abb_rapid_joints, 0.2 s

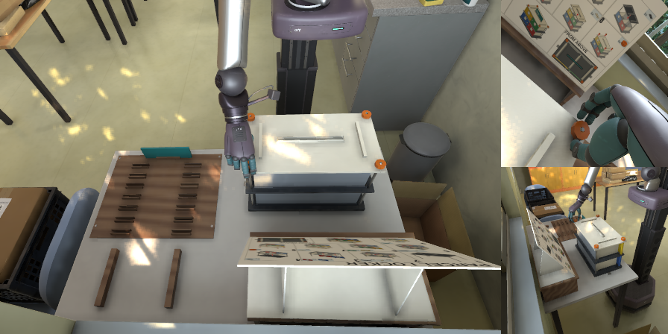R joints 37 53 8 104 -72 -19 34, 528 -182 252, 0 0 -100, 99 14 0, 31, tips 15 24 124, 24 69 125, 6 69 125, -10 40 66, -21 39 60. Torso joints 924. Base. Camera 999 -123 917, -57 -6 -82, -3 100 -6
MoveAbsJ [37.1,53.5,7.7,104.1,-72.1,-18.5,33.6], vmax, fine, tool0;
g_MoveTo 30.6;
Set_thumb [15.2,23.8,123.9];
Set_index [23.6,69.5,125.0];
Set_middle [5.9,69.2,124.9];
Set_ring [-9.7,40.5,65.8];
Set_little [-21.0,38.8,59.7];
Set_torso [924.1];
Set_base [0.0,0.0,0.0];

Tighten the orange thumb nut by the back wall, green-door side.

MoveAbsJ [34.4,52.9,5.4,105.3,-63.1,-18.7,30.1], vmax, fine, tool0;
g_MoveTo 25.1;
Set_thumb [15.2,26.8,123.9];
Set_index [23.6,65.5,125.0];
Set_middle [5.9,65.2,124.9];
Set_ring [-9.7,40.4,65.1];
Set_little [-20.8,38.8,59.7];
Set_base [0.0,-0.1,0.0];
